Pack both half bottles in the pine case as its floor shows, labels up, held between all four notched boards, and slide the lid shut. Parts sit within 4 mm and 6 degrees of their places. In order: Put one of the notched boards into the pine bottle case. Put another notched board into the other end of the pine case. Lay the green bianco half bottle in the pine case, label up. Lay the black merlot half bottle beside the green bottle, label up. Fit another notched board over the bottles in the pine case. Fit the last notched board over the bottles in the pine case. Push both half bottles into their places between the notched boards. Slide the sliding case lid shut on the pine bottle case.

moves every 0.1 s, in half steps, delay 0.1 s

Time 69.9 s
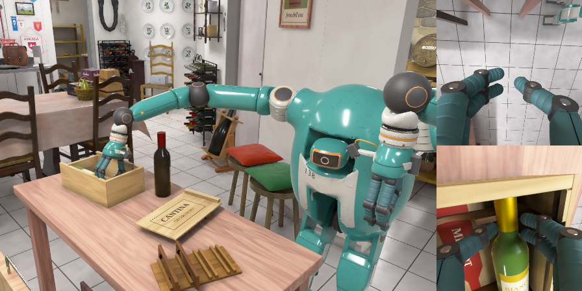C519 R405634531478593470445463425028t500477645i512522646m488522646e481565586 L581586397500600500569500573012t500515645i512485646m488485646e652550403

R505468506i500501500m500501500
R506458508t500499500
R506446508i500501500m500501500
R505440506
R504450505t500499500
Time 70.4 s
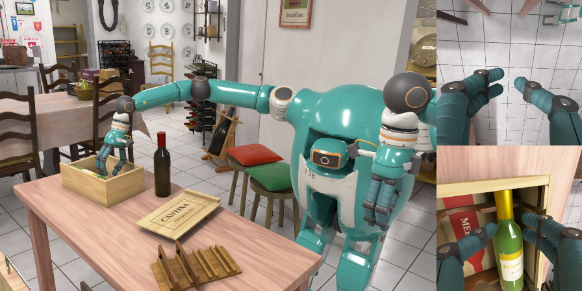C519 R407622533478593470445463425031t500475645i512524646m488524647e483560589 L581586397500600500568500573012t500515645i512485646m488485646e652550403

R504466503
R501484502
R499494503501500502500
R500498500
hold
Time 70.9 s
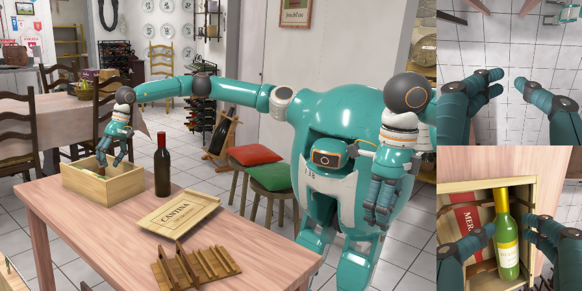C519 R407616534477593470445463425032t500475645i512524646m488524647e484557591 L581586397500600500569500573012t500515645i512485646m488485646e652550403

R502498499502498499500t500496500i500505500m500505500
R509494496504490498500t500494500i500507500m500507500
R521486493508478498500m500506500
R535474486513464499500
R548464480519450498500
